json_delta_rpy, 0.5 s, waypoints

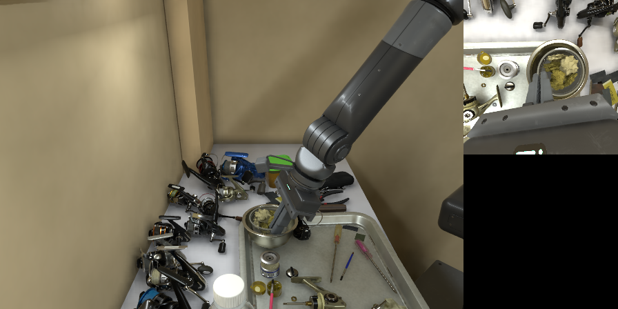R 318 580 822, 32 26 -91, 87 -46 18, 4. Camera -125 1036 1295, 71 -56 -43, -63 -78 -5

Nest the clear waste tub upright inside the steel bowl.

{"arm": {"position": {"x": 0.0, "y": 0.2, "z": -3.9}, "grip": 0.12}}
